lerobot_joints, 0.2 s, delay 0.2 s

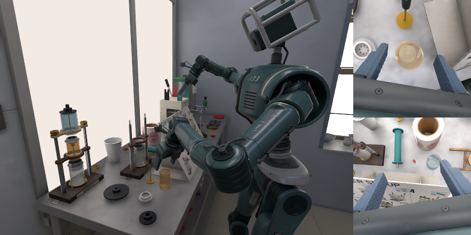R joints 125 83 -101 130 -97 82 47, 421 -327 363, 57 0 -82, 1 -100 0, 84. L joints 58 41 -75 113 -124 70 25, 454 85 114, 30 -30 -90, -70 -71 0, 73. Torso joints 493. Base. Camera 340 812 508, 9 -96 -26, -100 -9 0
{"right_j1.pos": 125.0, "right_j2.pos": 82.7, "right_j3.pos": -100.7, "right_j4.pos": 130.1, "right_j5.pos": -96.9, "right_j6.pos": 81.7, "right_j7.pos": 47.3, "right_grip.pos": 76, "left_j1.pos": 58.3, "left_j2.pos": 41.4, "left_j3.pos": -74.6, "left_j4.pos": 113.4, "left_j5.pos": -124.3, "left_j6.pos": 70.0, "left_j7.pos": 24.8, "left_grip.pos": 66, "t1.pos": 492.7, "forward.pos": 0.0, "left.pos": 0.0, "turn_left.pos": 0.0}

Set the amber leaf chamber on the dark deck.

{"right_j1.pos": 124.9, "right_j2.pos": 82.6, "right_j3.pos": -100.7, "right_j4.pos": 130.0, "right_j5.pos": -96.9, "right_j6.pos": 81.7, "right_j7.pos": 47.3, "right_grip.pos": 76, "left_j1.pos": 55.3, "left_j2.pos": 41.2, "left_j3.pos": -76.0, "left_j4.pos": 111.3, "left_j5.pos": -127.4, "left_j6.pos": 66.8, "left_j7.pos": 24.2, "left_grip.pos": 66, "t1.pos": 492.7, "forward.pos": 0.1, "left.pos": -0.1, "turn_left.pos": 0.0}
